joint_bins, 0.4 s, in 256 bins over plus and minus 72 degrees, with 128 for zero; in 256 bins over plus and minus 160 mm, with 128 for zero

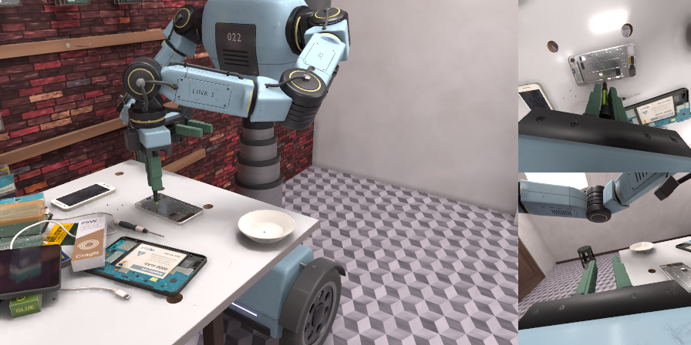R joints 27 31 -54 113 -66 36 -70, 325 69 119, -5 100 0, 100 5 -1, 28. L joints 68 20 -62 75 65 -103 23, 534 128 75, 0 -1 -100, 41 91 -1, 14. Torso joints 193. Camera 1041 752 427, -75 -54 -39, -58 81 0

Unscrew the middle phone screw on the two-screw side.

128 128 128 128 128 128 128 66 123 124 138 127 119 122 196 0 128
